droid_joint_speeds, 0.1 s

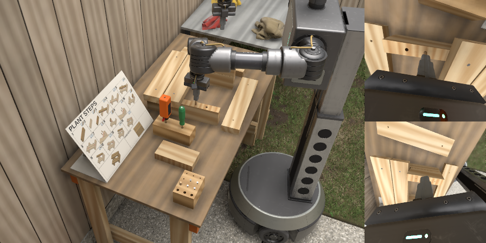R joints 120 44 -116 129 -73 13 70, 423 -290 316, 1 0 -100, -97 -23 0, 0. L joints 89 7 -112 91 -68 -2 71, 498 65 133, 0 0 -100, 97 -23 0, 0. Torso joints 802. Base. Camera 319 1454 1338, 13 -70 -70, -98 -17 0

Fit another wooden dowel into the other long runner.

[-0.02, -0.02, -0.01, -0.06, 0.00, 0.01, -0.05, 1.00, -0.10, -0.03, -0.05, -0.16, 0.07, -0.03, -0.11, 1.00, -0.002, 0.000, 0.000, 0.00]
